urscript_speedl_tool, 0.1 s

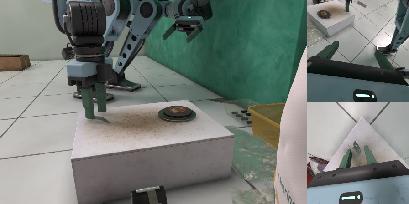R -143 186 504, 0 100 0, 38 0 93, 38. L 92 36 920, -62 53 -59, -72 -7 69, 110. Camera 310, -1 31 95, 100 2 0

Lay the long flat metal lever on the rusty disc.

speedl(in_tool([-0.002, -0.010, 0.019, 0.00, 0.00, 0.00]), a=5) # right
rq_move(167) # right
speedl(in_tool([0.000, 0.000, 0.000, 0.00, 0.00, 0.00]), a=5) # left
rq_move(0) # left
